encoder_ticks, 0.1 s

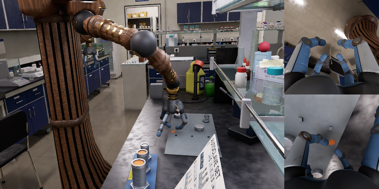R joints 54 80 -129 110 64 -59 -71, 535 -274 30, 0 0 -100, -74 68 0, 32, tips 0 -26 162, 146 0 157, 0 26 163, -146 0 157. L joints -8 -57 96 132 67 -115 108, -55 636 283, 0 0 -100, 90 -43 0, 60, tips 0 40 179, 39 0 178, 0 -39 178, -39 0 178. Torso joints 516. Base. Camera 307 -1538 606, 4 96 -27, 100 -6 -4
2662,2961,586,3298,2780,1381,1242,32,0,-26,162,146,0,157,0,26,163,-146,0,157,1958,1398,3137,3553,2814,735,3272,60,0,40,179,39,0,178,0,-39,178,-39,0,178,516,0,0,2048

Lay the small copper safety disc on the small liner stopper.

2660,2948,578,3285,2771,1388,1240,33,0,-25,162,146,0,157,0,26,163,-146,0,157,1958,1398,3137,3553,2814,735,3272,59,0,40,178,40,0,179,0,-40,179,-40,0,179,516,0,0,2048
